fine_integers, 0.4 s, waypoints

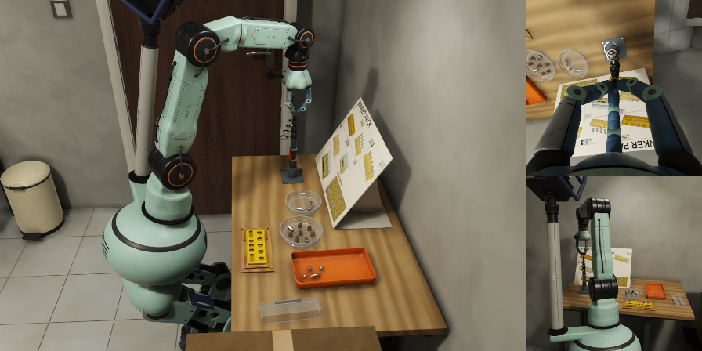R 409 81 278, 0 0 -100, 87 49 0, 6, tips 0 -10 146, 11 7 147, -9 4 146. Base. Camera -214 -1216 987, 30 77 -56, 93 -36 0
40885,8052,27808,-15829,-27114,-71,564,0,-957,14619,1111,653,14696,-904,428,14566,0,0,0

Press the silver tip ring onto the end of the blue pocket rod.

40140,7888,30844,-16156,-27677,-1043,6786,0,-4355,14690,4050,2298,14661,-4065,2362,14628,-12,3,0
